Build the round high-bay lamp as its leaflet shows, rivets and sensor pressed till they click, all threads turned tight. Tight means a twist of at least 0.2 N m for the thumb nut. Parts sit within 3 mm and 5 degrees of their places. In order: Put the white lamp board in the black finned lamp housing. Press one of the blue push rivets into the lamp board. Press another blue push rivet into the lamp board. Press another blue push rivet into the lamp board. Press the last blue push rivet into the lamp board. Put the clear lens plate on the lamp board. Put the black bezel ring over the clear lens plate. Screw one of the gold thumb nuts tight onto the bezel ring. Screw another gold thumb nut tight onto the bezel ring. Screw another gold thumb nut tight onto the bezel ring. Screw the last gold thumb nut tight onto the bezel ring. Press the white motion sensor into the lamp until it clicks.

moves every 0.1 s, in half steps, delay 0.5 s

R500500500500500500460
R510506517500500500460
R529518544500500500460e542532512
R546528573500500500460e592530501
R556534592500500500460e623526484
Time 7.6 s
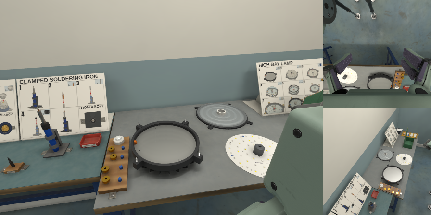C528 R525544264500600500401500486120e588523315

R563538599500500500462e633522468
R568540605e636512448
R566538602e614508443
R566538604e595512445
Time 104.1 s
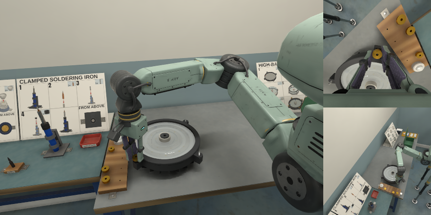C528 R475595354500600500420500560024e558538390

R500498500500620498500e498498500
R500498500500620498500e498498500
R500498500500618500500e498502500
R500498500502618500500e500500500
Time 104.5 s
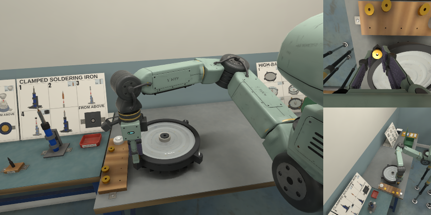C528 R475595354500600500486500599024e558538390

R500498500500618500500e501492496
R500498500500618500500e500500500
R500498500500616500500
R500498500500618500500e505470489
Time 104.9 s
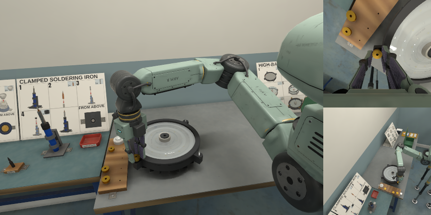C528 R475595354500600500575500566024e558538390

R500498500500590500500
R500498500500544500500
hold
hold
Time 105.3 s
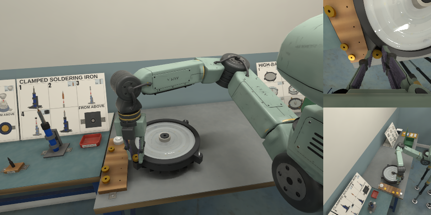C528 R475595354500600500598500483024e558538390

R500498500500500500510
R500498500500500500508
hold
hold
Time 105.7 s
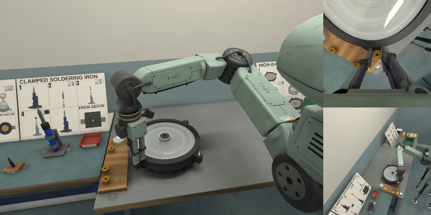C528 R475595354500600500569500428024e559533388

R500500500500496500500
R500502500500484500500
R500502500500466500500
R500502500500432500500
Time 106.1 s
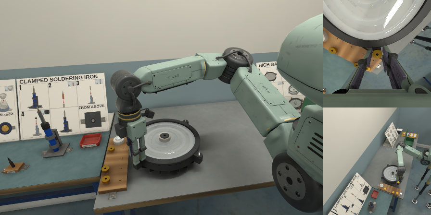C528 R475595354500600500568500427028e559533388

R500500500500402500500
R500500500500388500500e491542514
R500500500500384500500
R500502500500386500500
